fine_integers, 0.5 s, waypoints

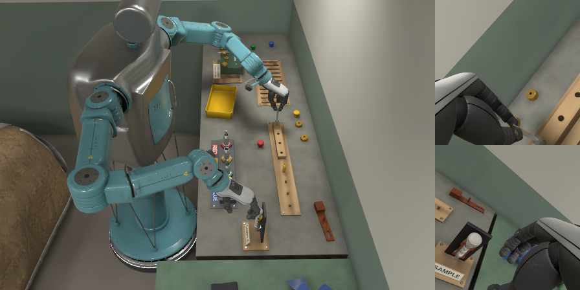R 509 -360 202, 0 0 -100, 100 0 0, 42, tips 15 18 124, 24 75 126, 7 76 125. L 547 241 118, 10 0 -100, -100 0 -10, 0, tips 15 -35 124, 16 -52 126, 7 -43 65. Base. Camera 619 -1015 1139, -18 68 -71, 97 25 -1
50890,-35970,20186,-22235,-22160,27,4208,1468,1836,12410,2414,7519,12551,655,7569,12494,54723,24115,11799,-21767,21709,-1100,0,1484,-3523,12448,1645,-5234,12573,660,-4326,6508,0,0,0

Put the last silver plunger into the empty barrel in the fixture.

50882,-35977,20189,-22235,-22160,24,4222,1482,1845,12412,2411,7517,12548,658,7561,12498,51829,19332,20169,-20736,22834,-1032,0,1618,-4426,12174,1759,-4483,12326,660,-4429,6337,-10,11,2
